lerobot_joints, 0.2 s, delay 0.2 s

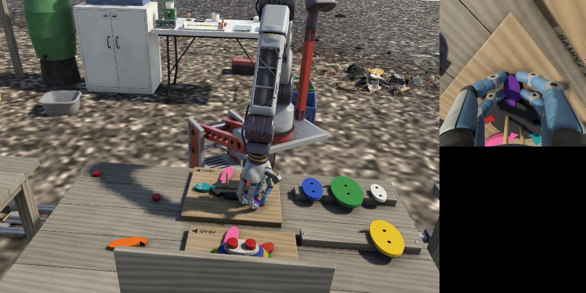R joints 40 29 120 0 32 34, 659 -303 37, 0 0 -100, 27 -96 0, 14, tips 18 -17 146, 18 13 144, -18 20 146, -18 -20 146. Torso joints 355. Camera 1434 -826 752, -77 40 -49, 45 89 2
{"j1.pos": 40.3, "j2.pos": 28.7, "j3.pos": 119.8, "j4.pos": 0.1, "j5.pos": 31.5, "j6.pos": 33.9, "grip.pos": 11, "thumb_x.pos": 18.4, "thumb_y.pos": -16.6, "thumb_z.pos": 145.6, "index_x.pos": 18.4, "index_y.pos": 13.0, "index_z.pos": 144.2, "middle_x.pos": -18.4, "middle_y.pos": 19.6, "middle_z.pos": 146.2, "ring_x.pos": -18.4, "ring_y.pos": -20.5, "ring_z.pos": 146.2, "t1.pos": 354.8}

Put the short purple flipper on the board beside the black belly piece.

{"j1.pos": 40.3, "j2.pos": 28.6, "j3.pos": 119.8, "j4.pos": 0.3, "j5.pos": 31.6, "j6.pos": 33.7, "grip.pos": 14, "thumb_x.pos": 18.4, "thumb_y.pos": -19.0, "thumb_z.pos": 145.6, "index_x.pos": 18.4, "index_y.pos": 15.4, "index_z.pos": 144.3, "middle_x.pos": -18.4, "middle_y.pos": 21.7, "middle_z.pos": 146.5, "ring_x.pos": -18.4, "ring_y.pos": -22.4, "ring_z.pos": 146.4, "t1.pos": 354.8}
